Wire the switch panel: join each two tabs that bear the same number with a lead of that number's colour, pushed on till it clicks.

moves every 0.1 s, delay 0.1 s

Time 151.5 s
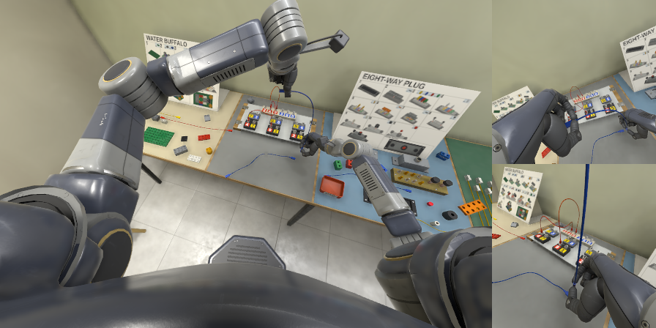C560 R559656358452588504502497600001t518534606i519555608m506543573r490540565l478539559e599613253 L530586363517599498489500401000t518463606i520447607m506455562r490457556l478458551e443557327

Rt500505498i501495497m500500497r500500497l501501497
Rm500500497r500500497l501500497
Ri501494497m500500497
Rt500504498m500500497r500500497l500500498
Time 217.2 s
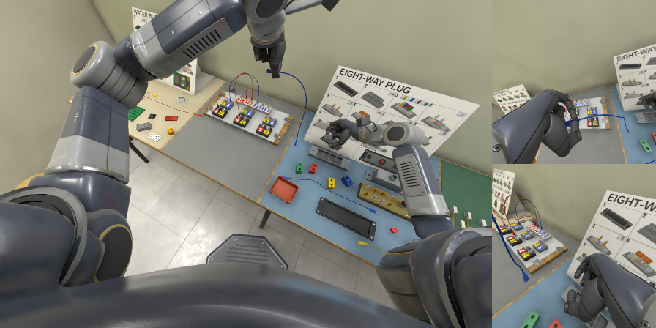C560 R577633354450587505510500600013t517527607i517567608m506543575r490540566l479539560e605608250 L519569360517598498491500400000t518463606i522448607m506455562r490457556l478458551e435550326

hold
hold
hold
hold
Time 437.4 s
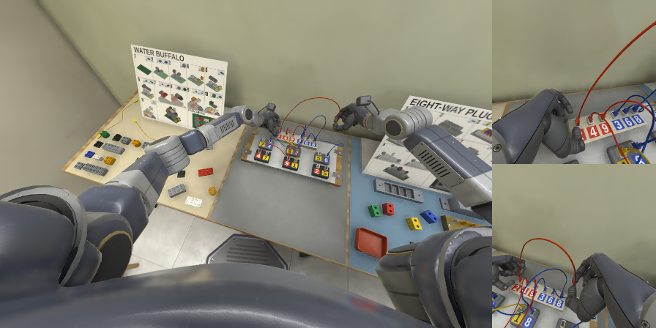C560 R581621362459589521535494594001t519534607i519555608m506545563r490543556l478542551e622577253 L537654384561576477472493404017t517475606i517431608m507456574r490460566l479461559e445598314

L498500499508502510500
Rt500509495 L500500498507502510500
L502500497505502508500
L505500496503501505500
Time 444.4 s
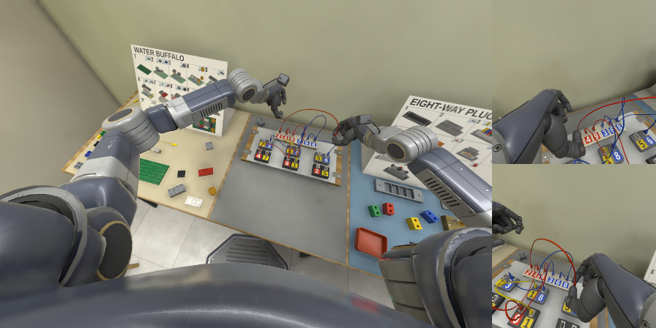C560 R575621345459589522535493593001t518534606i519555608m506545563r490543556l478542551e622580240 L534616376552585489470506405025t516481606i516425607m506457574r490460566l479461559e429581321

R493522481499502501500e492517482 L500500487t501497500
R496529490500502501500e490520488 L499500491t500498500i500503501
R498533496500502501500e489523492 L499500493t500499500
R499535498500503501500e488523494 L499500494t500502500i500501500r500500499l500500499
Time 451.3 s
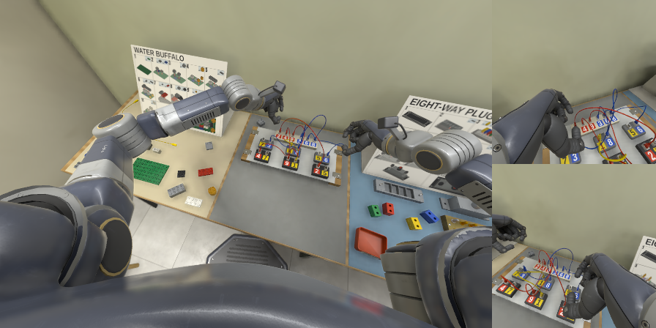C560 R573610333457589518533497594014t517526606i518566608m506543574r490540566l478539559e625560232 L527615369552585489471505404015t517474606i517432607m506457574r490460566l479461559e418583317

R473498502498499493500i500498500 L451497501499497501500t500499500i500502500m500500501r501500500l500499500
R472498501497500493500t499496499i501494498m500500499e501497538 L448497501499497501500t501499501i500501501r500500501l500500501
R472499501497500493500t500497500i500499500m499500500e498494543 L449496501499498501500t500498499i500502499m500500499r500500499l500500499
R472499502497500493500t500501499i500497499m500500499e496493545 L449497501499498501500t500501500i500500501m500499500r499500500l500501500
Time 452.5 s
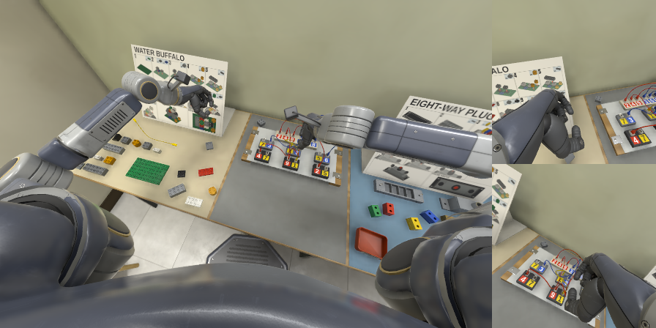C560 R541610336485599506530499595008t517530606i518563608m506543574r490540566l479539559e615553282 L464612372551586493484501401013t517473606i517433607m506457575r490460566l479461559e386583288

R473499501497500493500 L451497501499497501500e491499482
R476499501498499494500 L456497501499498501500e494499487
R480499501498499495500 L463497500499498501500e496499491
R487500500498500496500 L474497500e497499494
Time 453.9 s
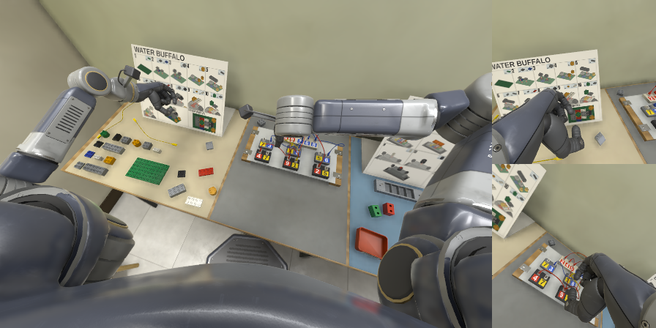C560 R526610338500600500529500596008t517530606i518563608m506543574r490540566l479539560e595549302 L435611373550586495490500401013t517473606i517433607m506457575r490460566l479461559e381582277

hold
hold
hold
B501503500
B502510500
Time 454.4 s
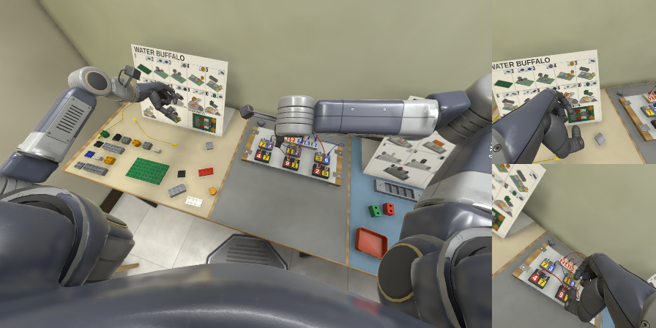C560 R526611338500600500529500596008t518530606i518563608m506543574r490540566l479539560e596550302 L435610373550586495490500401013t517473606i517433607m506457575r490460566l479461559e381582277

R500499499 L500500499 B504519500
B506527500
B507535500
B508542500
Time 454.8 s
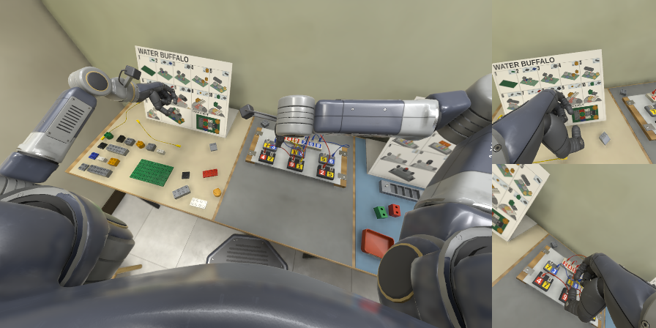C560 R526610338500600500529500596008t517530606i518563608m506543574r490540566l479539560e592550303 L434610373550587495490500401013t517473606i517433607m506457575r490460566l479461559e378582278

B510547500
B512552501
B512556501
B513560500
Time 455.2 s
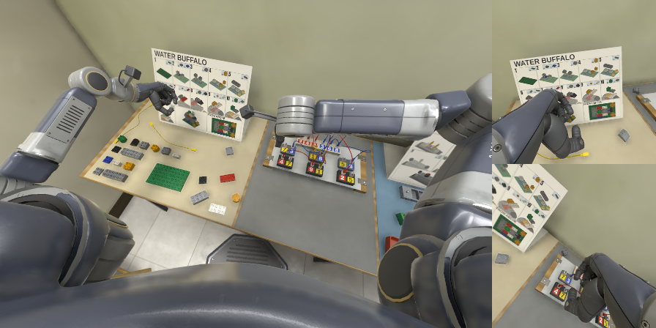C560 R526610338500600500529500596008t517530606i518563608m506543574r490540566l479539560e595549302 L435610373550586495490500401013t517473606i517433607m506457575r490460566l479461559e381582277

B513563500
B514565500
B514565500
B514564500
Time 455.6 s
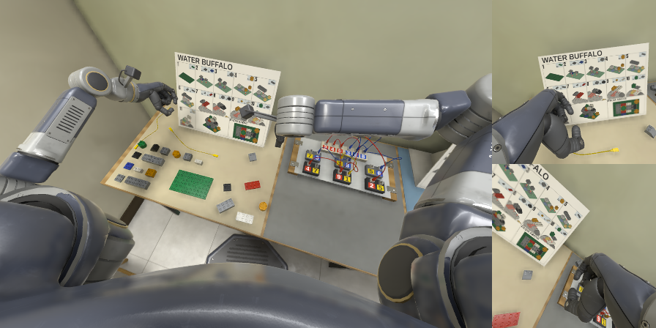C560 R526610338500600500529500596008t518530606i518563608m506543574r490540566l479539560e592549303 L435611373550586495490500401013t517473606i517433607m506457575r490460566l479461559e378582278

B513562501
B512560501
B512557500
B511553500
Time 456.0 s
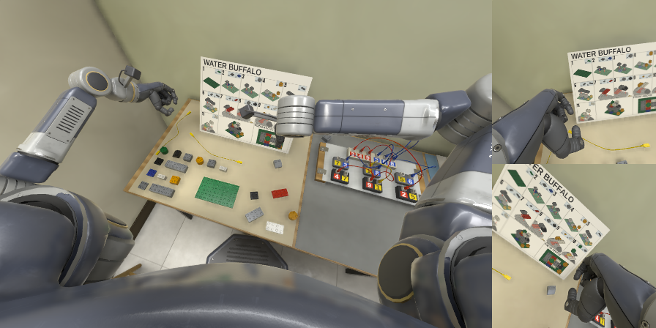C560 R526610337500600500529500596008t518530606i518563608m506543574r490540566l479539560e593549303 L435611373550586495490500401013t517473606i517433607m506457575r490460566l479461559e378582278

B510547500
B509541500
B507534500
B506527500
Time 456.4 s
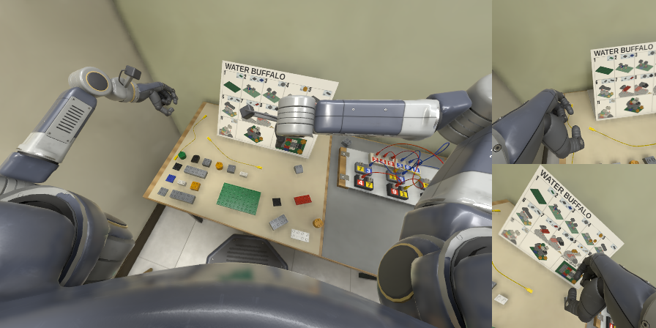C560 R527610337500600500529500596008t518530606i518563608m506543574r490540566l479539560e595549302 L435611373550586495490500401013t517473606i517433607m506457575r490460566l479461559e380582277

B504519500
B502511500
hold
hold
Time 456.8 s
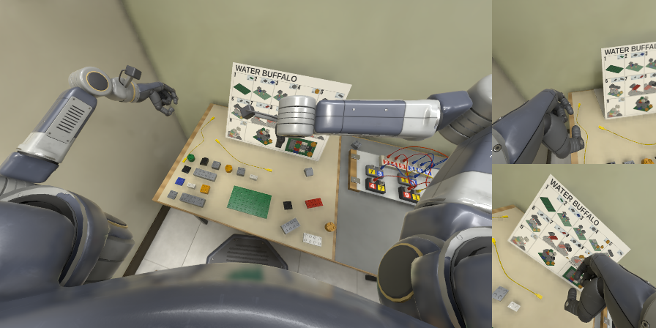C560 R527610337500600500529500596008t518530606i518563608m506543574r490540566l479539560e597549301 L436611373550586495490500401013t517473606i517433607m506457575r490460566l479461559e382582276

hold
hold
hold
hold
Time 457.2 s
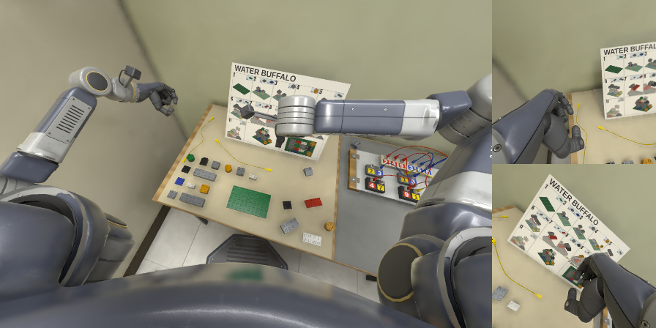C560 R526610338500600500529500596008t517530606i518563608m506543574r490540566l479539560e595549302 L435610373550587495490500401013t517473606i517433607m506457575r490460566l479461559e380582277

hold
hold
R502505499
R502513499
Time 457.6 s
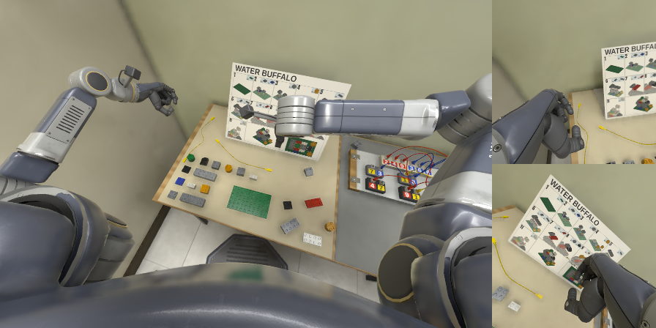C560 R526611338500600500529500596008t517530606i518563608m506543574r490540566l479539560e596550302 L435611373550586495490500401013t517473606i517433607m506457575r490460566l479461559e381582277

R502523499
R501532499e499517502
R502541499e497520502 Le501500502
R502547500e496524502
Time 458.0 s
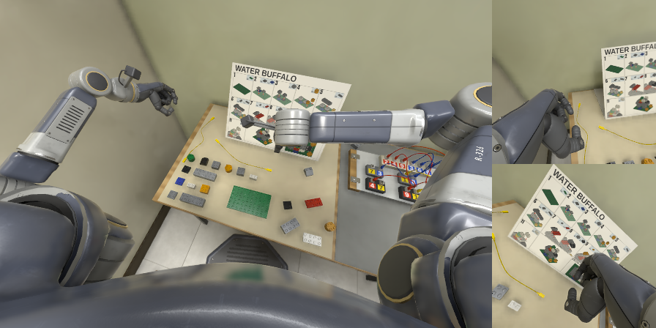C560 R526622338500600500529500596008t517530606i518563608m506543574r490540566l479539560e595557303 L435610373550586495490500401013t517473606i517433607m506457575r490460566l479461559e381582277

R502549499e496527501
R502548499e495528500
R501543499e494525500
R501536499e494520500
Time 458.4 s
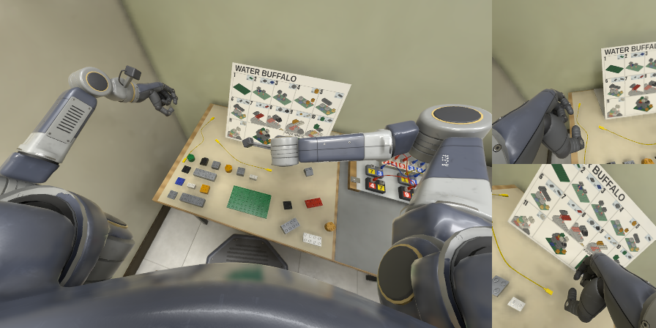C560 R527642338500600499529500596008t517530606i518563608m506543574r490540566l479539560e593566303 L435611373550586495490500401013t517473606i517433607m506457575r490460566l479461559e381582277

R501526499e496515499
R501516499e497510499
R501507499e498504500
R501502499
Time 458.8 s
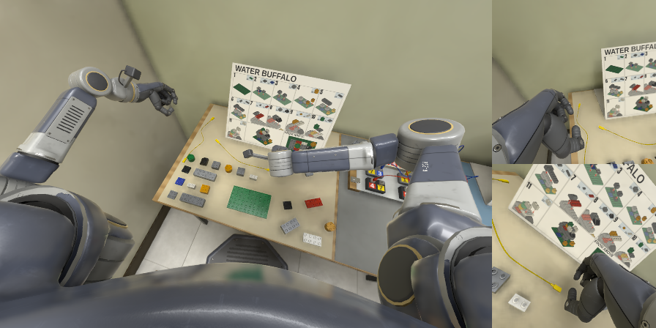C560 R527654338500600500529500596008t517530606i518563608m506543574r490540566l479539560e591573303 L435611373550586495490500401013t517473606i517433607m506457575r490460566l479461559e381582277

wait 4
R500499499
hold
hold
hold
R499502500
R496507501500501500500
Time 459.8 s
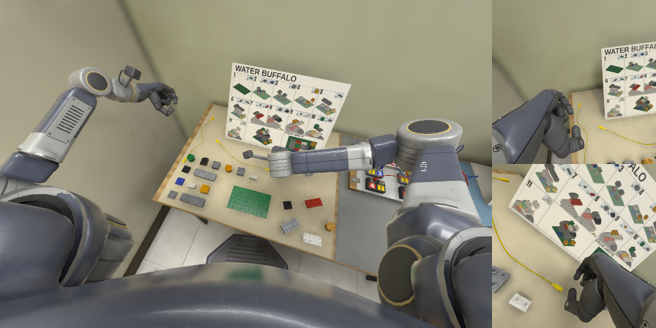C560 R527654338500600500529500596008t517530606i518563608m506543574r490540566l479539560e591573303 L435611373550586495490500401013t517473606i517433607m506457575r490460566l479461559e381582277

R493512502
R491517503501501501500
R490520502501501501500e486514503
R492520502500501500500e485511504
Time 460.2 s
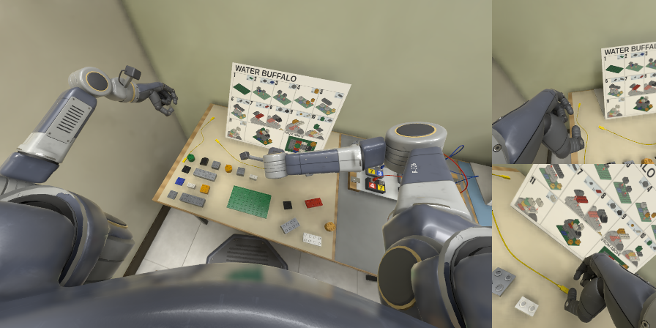C560 R524660339500600500531500595008t517530606i518563608m506543574r490540566l479539560e588578304 L435611373550586495490500401013t517473606i517433607m506457575r490460566l479461559e381582277

R495517501500501500500
R498513500
R500509500
R500505499
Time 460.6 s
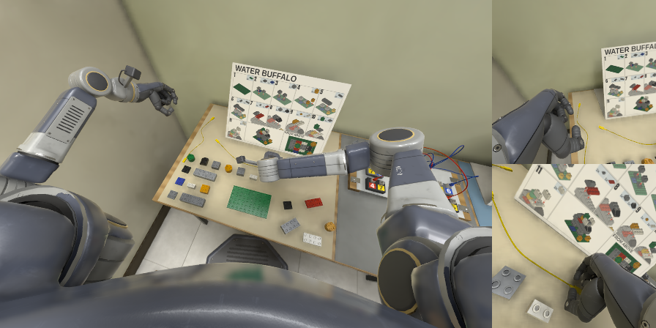C560 R521668340500600500532500595008t517530606i518563608m506543574r490540566l479539560e583583305 L435611373550586495490500401013t517473606i517433607m506457575r490460566l479461559e381582277

R500502499
hold
hold
Rt500504500i500496500
Rt500505500
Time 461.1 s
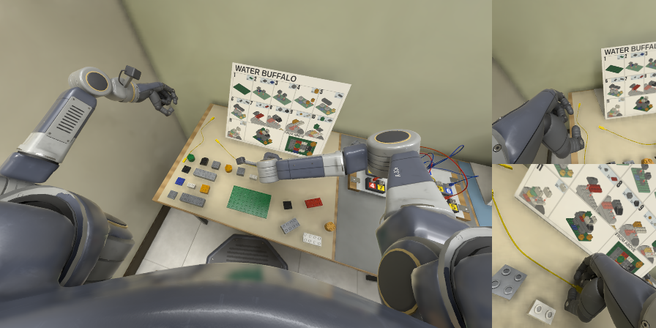C560 R521669340500600500532500595007t518531606i518562608m506543574r490540566l479539560e583583305 L435611373550586495490500401013t517473606i517433607m506457575r490460566l479461559e381582277

Ri501495500
Ri501495500
Rt500502500
Ri500496501
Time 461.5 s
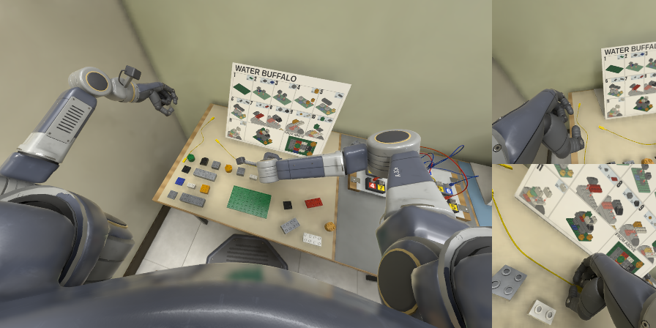C560 R521669340500600500532500595000t518535606i519557607m506543574r490540566l479539560e583583305 L435611373550586495490500401013t517473606i517433607m506457575r490460566l479461559e381582277

Rt500502500i500496501
Rt500503500i500496500
Rt500503500i500496500
Rt500499500i500499500
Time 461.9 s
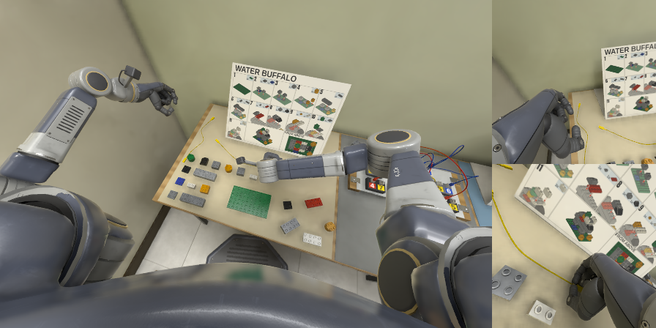C560 R521669340500600500532500595000t517538607i519554608m506543574r490540566l479539560e583583305 L435611373550586495490500401013t517473606i517433607m506457575r490460566l479461559e381582277

Rt500501499i500498499m500500499r500500499
Rt501504497i501495497m500500497r500500497l500500497
hold
Rt501505497m500500497r500500497l501500497
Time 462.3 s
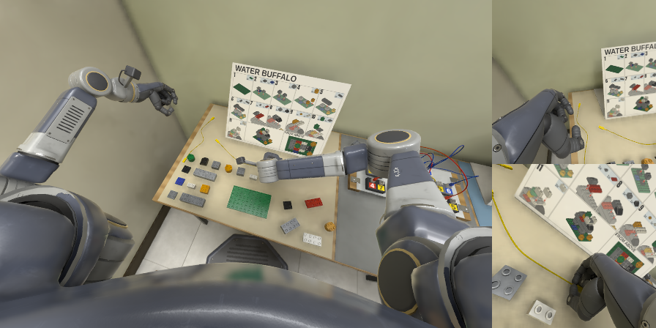C560 R521669340500600500532500595000t518537606i519553608m506543572r490540564l479539558e583583305 L435611373550586495490500401013t517473606i517433607m506457575r490460566l479461559e381582277

Rm500500497r500500497l501501498
Rm500500497l501501498
Rt500505498i501495497m500500497r500500497l500500498
Rm500500497r500500497l500500498
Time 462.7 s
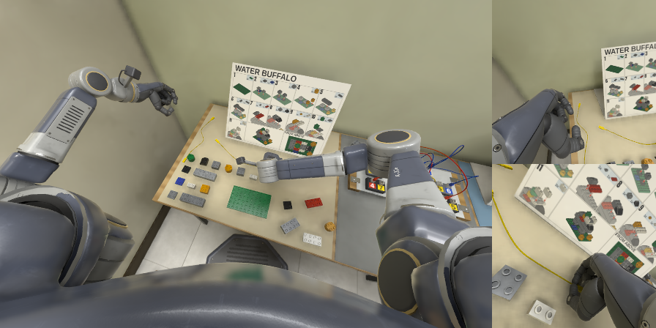C560 R521669340500600500532500595000t518538606i519553608m506543569r490540561l479540555e583583305 L435611373550586495490500401013t517473606i517433607m506457575r490460566l479461559e381582277

hold
Rm500500497r500501497l500501498
R501499499
R501498499
R501496499m500501498r500501499l500501499
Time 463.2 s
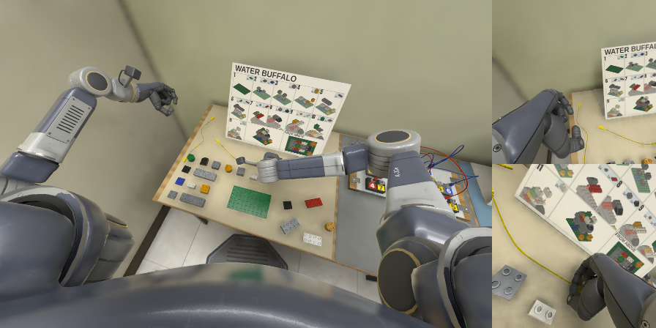C560 R521668340500600500532500595000t518538606i519553608m507543565r490541557l478541552e583583305 L435611373550586495490500401013t517473606i517433607m506457575r490460566l479461559e381582277

R501494499
R500491501
R498488503m500501499r500501499l500500499 L501500499
R495483505500499501500e500489504 L501501499
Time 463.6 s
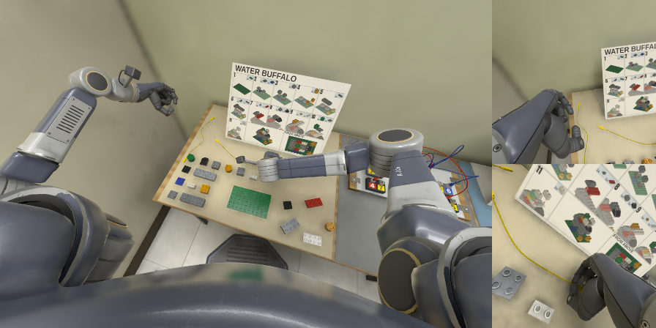C560 R521666340500600500532500595000t518538606i519553608m507544563r490542557l478542552e583582305 L435611373550586495490500401013t517473606i517433607m506457575r490460566l479461559e381582277

R493480506500498502500e500487505 L501502499
R491476509501497502500e500486505 L501503499
R489472510501497502500e499486505 L502503499
R487468513501497502500e497483506 L502503500
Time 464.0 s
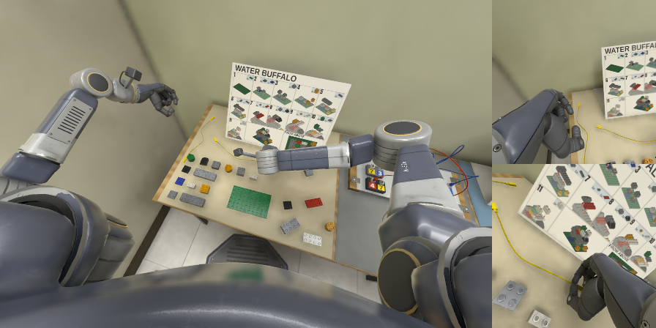C560 R518658344498600501529500596000t518538606i519553608m507545563r490542556l478542551e583577306 L435612373550586495490500401013t517473606i517433607m506457575r490460566l479461559e381582277

R485466515500497503500e496483506 L502504500
R483463517500496503500e496482506 L502506499
R483461518501496503500e494482506 L502507499
R482458519501496504500e495481505 L502508499
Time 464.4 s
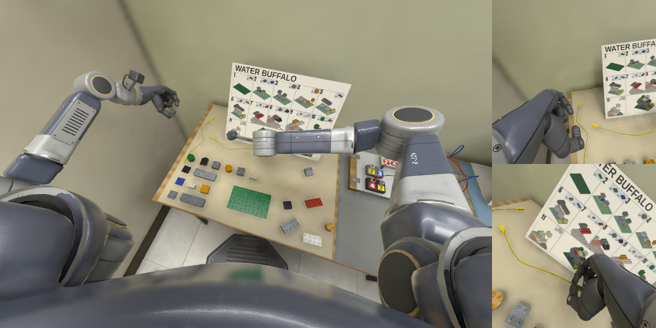C560 R511643351494600501524501597000t518538606i519553608m507545563r490542556l478542551e582569309 L435614373550586495490500401013t517473606i517433607m506457575r490460566l479461559e382584277

R483457518501496504500e496480504 L502510500
R484456516501496503500e495480504 L502513500
R485455515501496503500e493480504 L502515499
R487455514501497503500e495481503 L502516499
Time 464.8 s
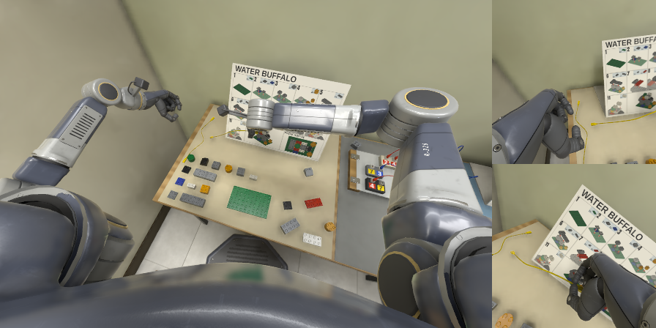C560 R503625359489599502518501598000t518538606i519553608m507545563r490542556l478542551e579561311 L436619374550586495490500401013t517473606i517433607m506457575r490460566l479461559e383586276

R489456512501497503500e494482502 L501516499
R491459509501497502500e495482501 L501516499
R493463507501498502500 L501516499
R494467506500499502500 L501514499
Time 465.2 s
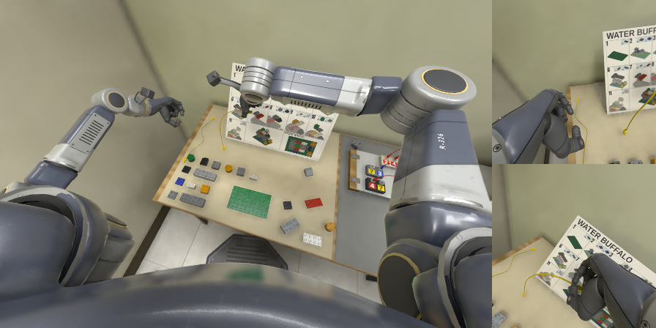C560 R497605365485599502514500599000t518538606i519553608m507545563r490542556l478542551e577552312 L436626374550586495490500401013t517473606i517433607m506457575r490460566l479461559e384590276

R496471504500499502500 L501513499
R497476503 L501512499
R498481502501499501500e497490500 L501509499
R499486501 L501506498
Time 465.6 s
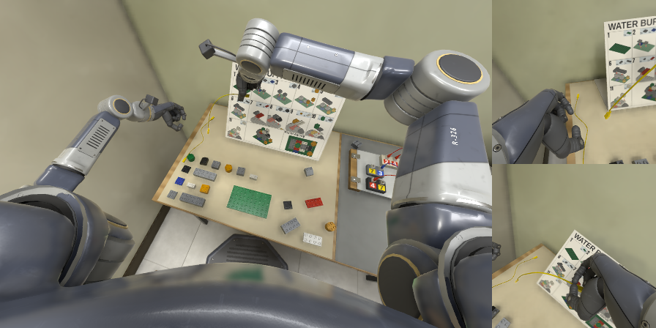C560 R495592367483599502512500599000t518538606i519553608m507545563r490542556l478542551e575547312 L436632374550586495490500401013t517473606i517433607m506457575r490460566l479461559e386593275

R501490501500499500500 L501504498
hold
hold
hold
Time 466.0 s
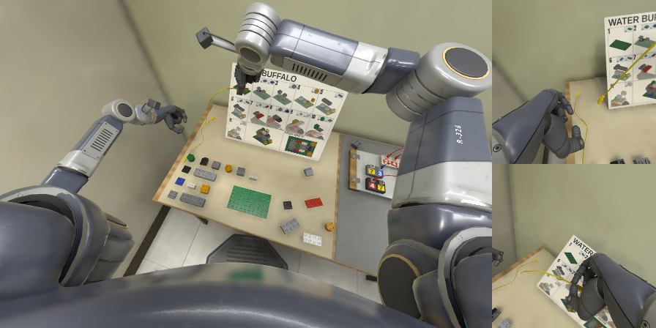C560 R494589368483598502511500599000t518538606i519553608m507545563r490542556l478542551e575545312 L436635374550586495490500401013t517473606i517433607m506457575r490460566l479461559e387594275

hold
hold
R501500498
hold
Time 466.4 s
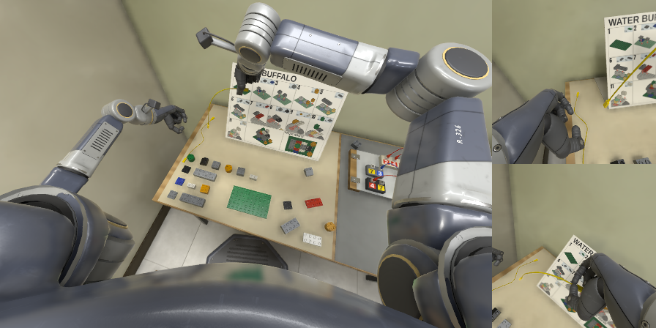C560 R494589368483598502511500599000t518538606i519553608m507545563r490542556l478542551e575545312 L436635374550586495490500401013t517473606i517433607m506457575r490460566l479461559e387594275

hold
hold
hold
hold
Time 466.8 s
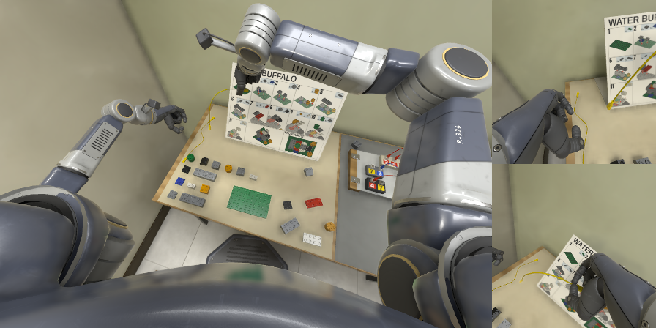C560 R494589368483598502511500599000t518538606i519553608m507545563r490542556l478542551e575545312 L436635374550586495490500401013t517473606i517433607m506457575r490460566l479461559e387594275

hold
hold
hold
hold
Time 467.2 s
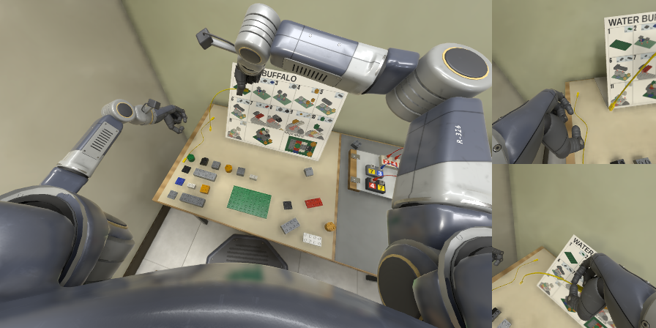C560 R494589368483598502511500599000t518538606i519553608m507545563r490542556l478542551e575545312 L436635374550586495490500401013t517473606i517433607m506457575r490460566l479461559e387594275

hold
Rt500504498i501494496r499501500
R501499498
hold
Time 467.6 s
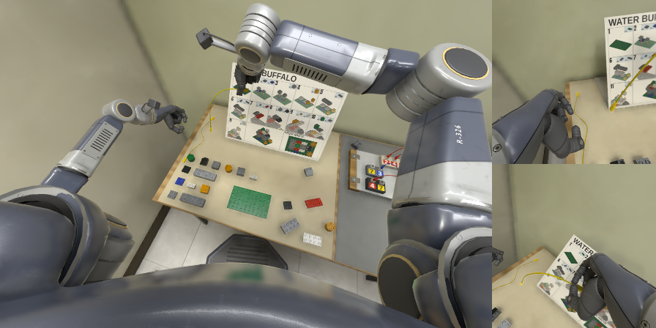C560 R494589368483598502511500599000t518538606i519553608m507545563r490543556l478542551e575545312 L436635374550586495490500401013t517473606i517433607m506457575r490460566l479461559e387594275

L504500500501501501500
L508501501501503502500
L516502502501506504500e502494513
L524503503501509506500
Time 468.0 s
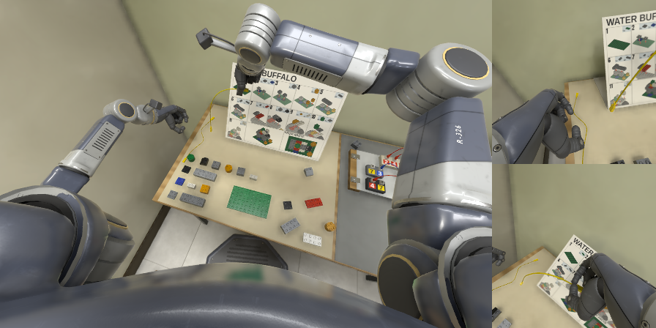C560 R494589368483598502511500599000t518538606i519553608m507545563r490543556l478542551e575545312 L438636374549587494488501401013t517473606i517433607m506457575r490460566l479461559e387594276

L530504504502510507500
L532505503502511507500
L532505501502509506500
L530504497501506504500e507497516
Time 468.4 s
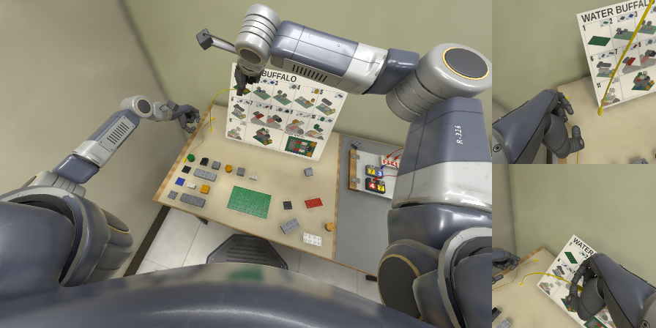C560 R494589368483598502511500599000t518538606i519553608m507545563r490543556l478542551e575545312 L449638376539591490473501404013t517473606i517433607m506457575r490460566l479461559e390592284

L526503494501503502500e505498511
L521502494e504500506
L516501494
L511500496500500500500
